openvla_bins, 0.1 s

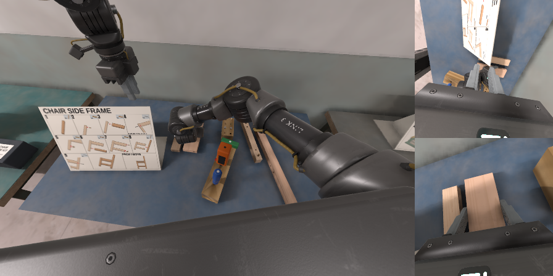R -64 -49 788, 10 -16 98, 99 14 -7, 70. L -240 -145 477, 0 56 83, 13 -82 56, 20. Base. Camera 658, 0 -56 -83

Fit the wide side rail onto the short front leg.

130 125 115 115 117 140 138 143 136 142 128 128 128 47 128 128 128
